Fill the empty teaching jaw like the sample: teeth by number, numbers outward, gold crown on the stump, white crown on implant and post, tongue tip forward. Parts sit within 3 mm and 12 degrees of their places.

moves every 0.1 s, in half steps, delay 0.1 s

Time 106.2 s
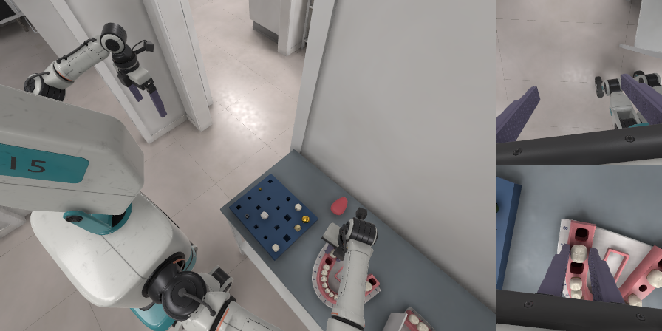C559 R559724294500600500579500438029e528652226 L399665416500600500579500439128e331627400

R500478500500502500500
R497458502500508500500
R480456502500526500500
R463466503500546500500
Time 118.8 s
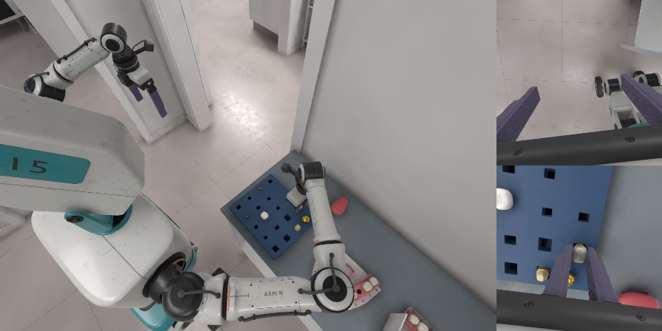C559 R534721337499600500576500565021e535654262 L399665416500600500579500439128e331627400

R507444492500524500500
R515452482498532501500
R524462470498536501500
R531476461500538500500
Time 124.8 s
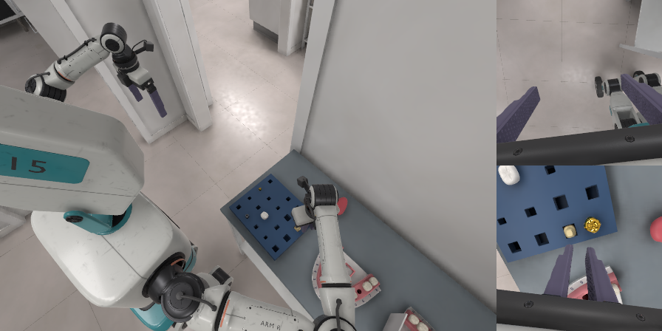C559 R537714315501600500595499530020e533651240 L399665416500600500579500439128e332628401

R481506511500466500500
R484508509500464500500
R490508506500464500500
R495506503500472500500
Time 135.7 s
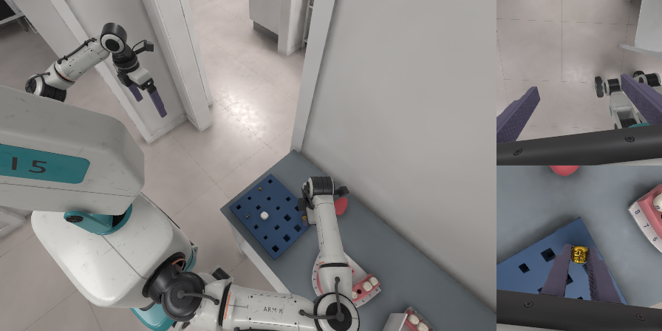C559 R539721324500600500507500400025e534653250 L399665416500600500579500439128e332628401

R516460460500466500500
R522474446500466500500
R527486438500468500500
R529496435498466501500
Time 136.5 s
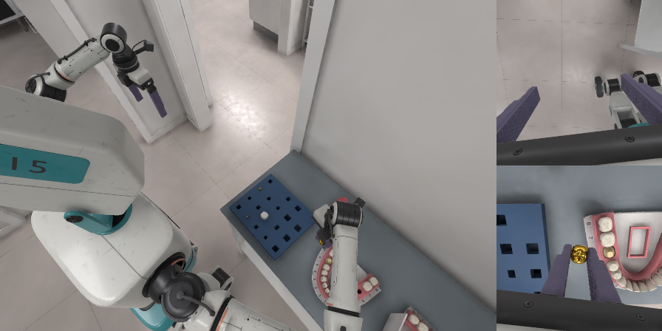C559 R550713301500600501555501416025e529651230 L399665416500600500579500439128e332628401

R521506449500466500500
R517510458499468498500
R513512471499468498500
R509514483500468500500
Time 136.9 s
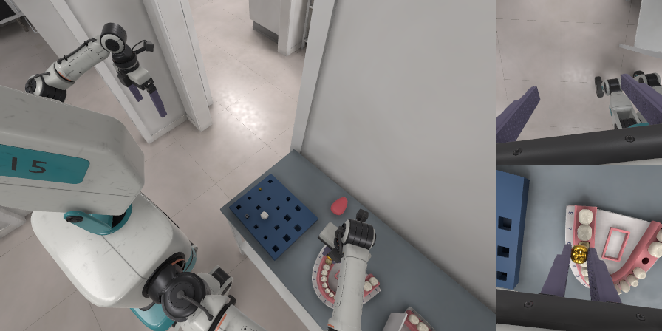C559 R554715290500600501574500433025e525651221 L399665416500600500579500439128e332628401

R505510493500480500500
hold
hold
R497514499
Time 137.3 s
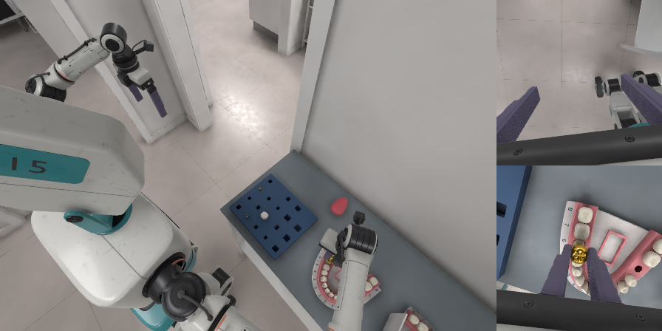C559 R555716289500600501582500442025e524651220 L399665416500600500579500439128e332628401

R497526499498500501500
R499528498
R500524500
R500520500
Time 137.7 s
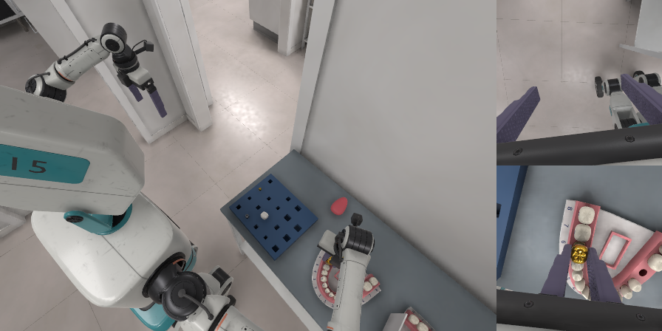C559 R555721288500600500582500442025e524652220 L399665416500600500579500439128e332628401

R500514500
R500508500
hold
hold
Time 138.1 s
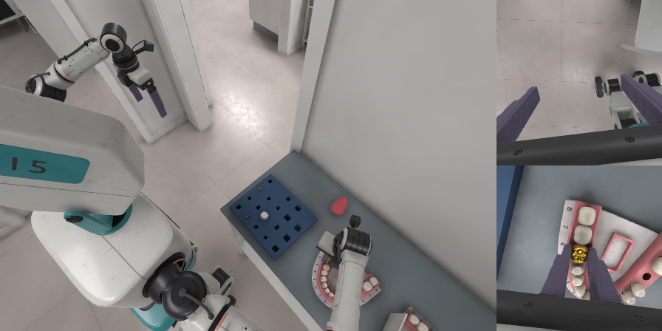C559 R555724288500600500582500442025e524652220 L399665416500600500579500439128e332628401

R500500500500500500510
R500500500500500500508
hold
hold
R500496500
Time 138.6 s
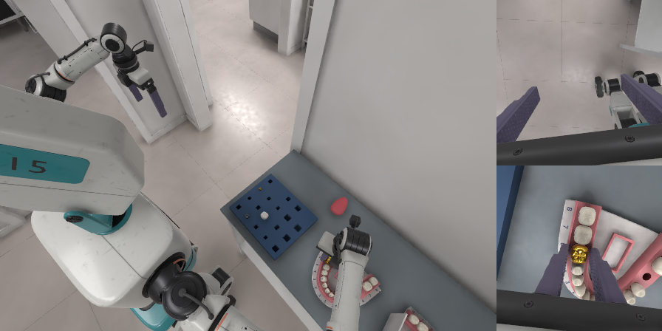C559 R555724288500600500582500442033e524652220 L399665416500600500579500439128e332628401

R500476500
R495456503500494500497
R472454516500482500500
R449464532500468500500
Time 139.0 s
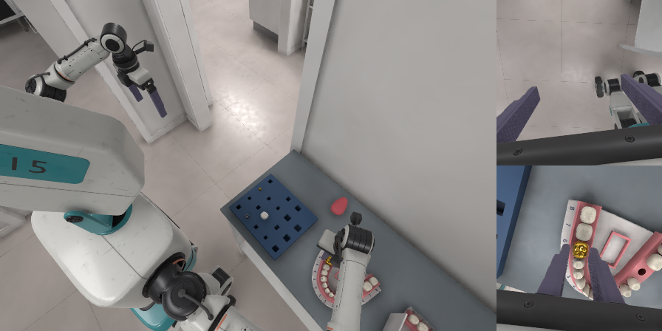C559 R553718289500600500584500445030e524652220 L399665416500600500579500439128e332628401

R432480542500462500500
R425492546500462500495
R420500546498464501500e516494532 Le500502500
R420500549499464503497
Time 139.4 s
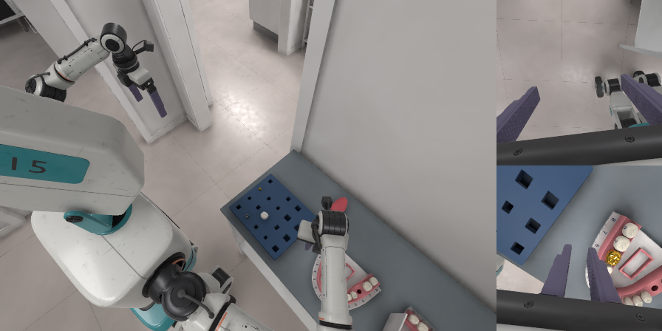C559 R538714298501600500596499471025e526651223 L399665416500600500579500439128e332628401

R421500548501462502500
R420502546501462502500
R420500546501462502500
R420500549501462502496
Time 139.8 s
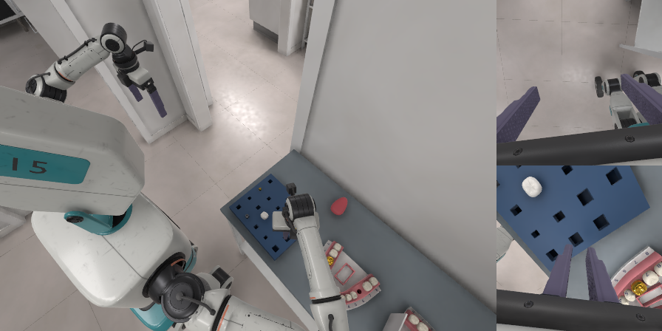C559 R521714309500600500600500499022e530651233 L399665416500600500579500439128e332628401

R420500549500464500500
R421500548500464500500
R420500546501462502500e507494584
R422502545501462502500e505492580
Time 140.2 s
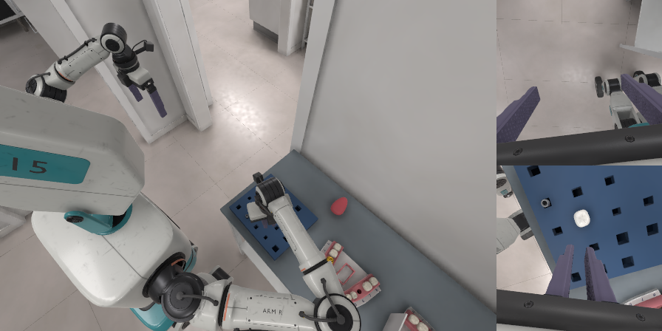C559 R503714320501600500596499528018e534651250 L399665416500600500579500439128e332628401

R430504543501462502500
R439506538501462502500
R455510526501464502500
R471512517501466502500
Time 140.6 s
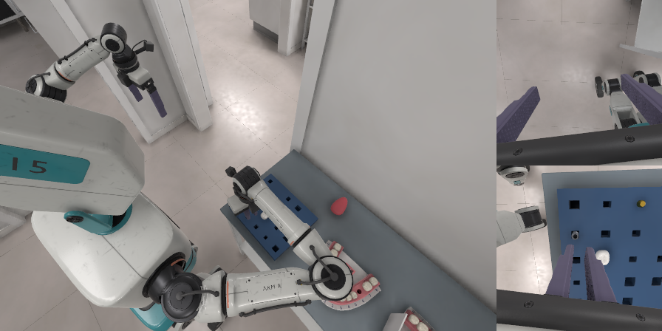C559 R488715328501600500584500555018e534650268 L399665416500600500579500439128e332628401

R486508508501478502500
hold
hold
R499514498
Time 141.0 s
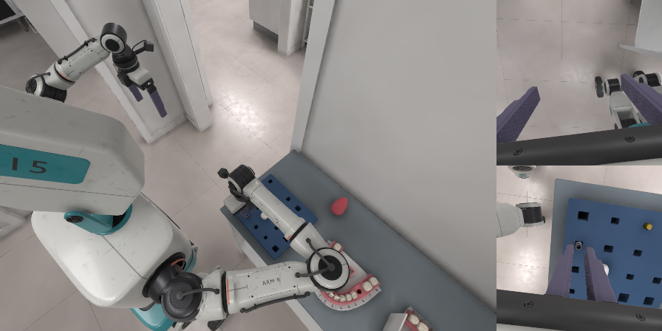C559 R486716330500600500576500565018e534651272 L399665416500600500579500439128e332628401

R499528498
R502530499
R502524499
R500520500
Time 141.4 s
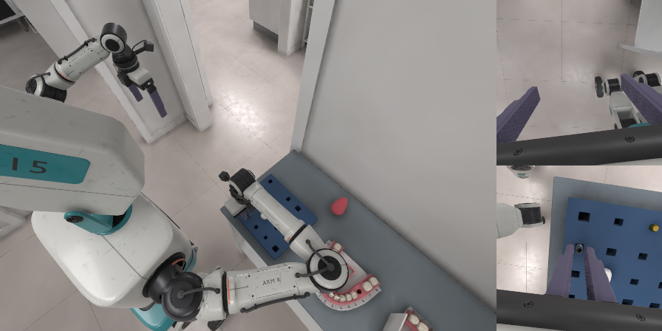C559 R486722329500600500576500565018e534653272 L399665416500600500579500439128e332628401

R500514500
R500508500
hold
hold
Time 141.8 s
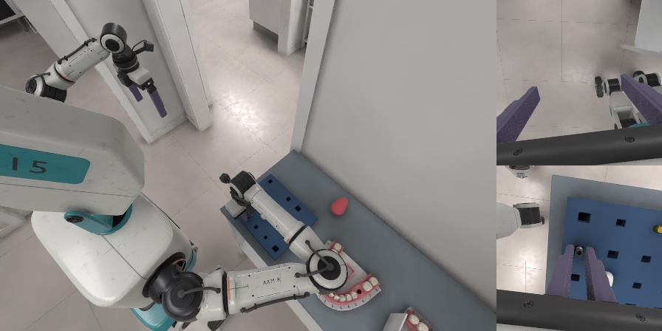C559 R486724329500600500576500565018e534655272 L399665416500600500579500439128e332628401

R500500500500500500491
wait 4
R500500500500500500497
hold
hold
R500476500500498500500
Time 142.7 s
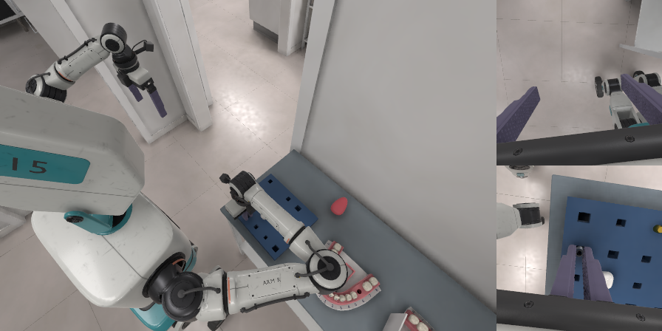C559 R486724329500600500576500565011e534655271 L399665416500600500579500439128e332628401

R503452498500494500500
R516436488500484500500
R536434474500474500500
R559454459500468500500e506476423
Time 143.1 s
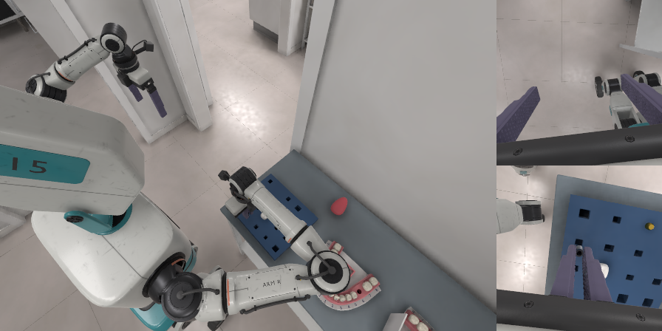C559 R487715328500600500572500569011e534651269 L399665416500600500579500439128e332628401

R575480445500468500500
R583494440500468500500
R585498439500468500500
R585500439499468498500
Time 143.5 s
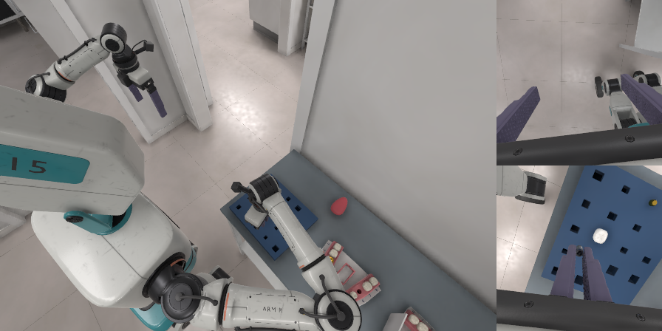C559 R502709317499600501553500585011e534649249 L399665416500600500579500439128e332628401

R585502439499468498500
R585502439499468498500
R585500439499468498500
R586500441499468498500
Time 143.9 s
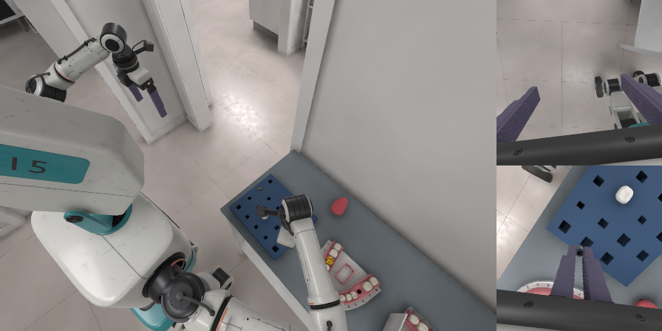C559 R521709304499600501531499595011e529650229 L399665416500600500579500439128e332628401

R586500441499468498500
R585500439499468498500
R583500440499468498500
R583500440499468498500
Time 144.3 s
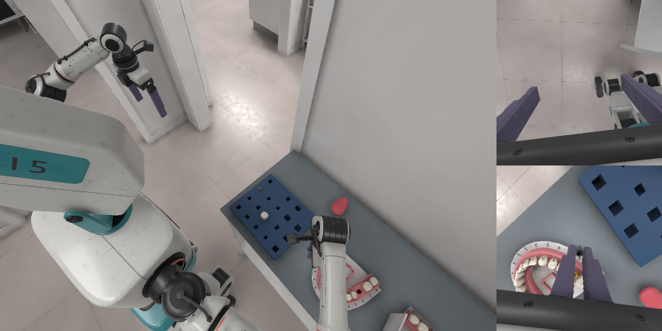C559 R540709290499600501507499600011e523651217 L399665416500600500579500439128e332628401

R585500439499468498500
R585502439499468498500
R583504440499468498500
R577508446499468498500
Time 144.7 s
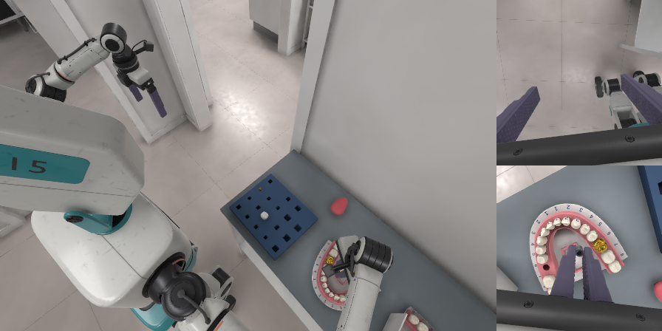C559 R559709277499600500483499599011e520650213 L399665416500600500579500439128e332628401

R566512455499468498500
R548518467501468497500
R530522480501470497500
R514514492499482498500
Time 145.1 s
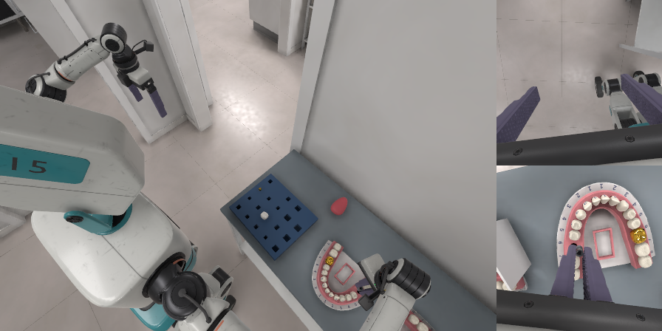C559 R573712267499600501460499592011e520651214 L399665416500600500579500439128e332628401

hold
R500500500499500498500
hold
R500502500
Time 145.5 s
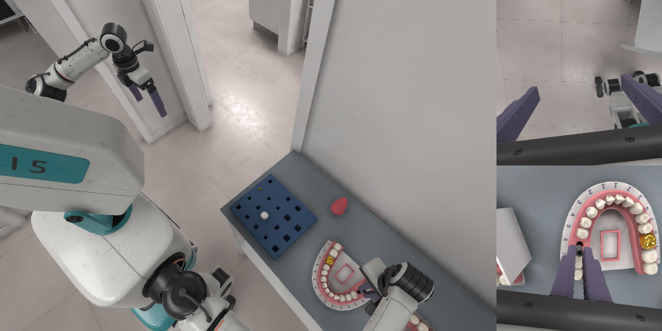C559 R575714266500600500453500588011e521651214 L399665416500600500579500439128e332628401

R500514504
R500526504499500498500
R502532503
R501530502
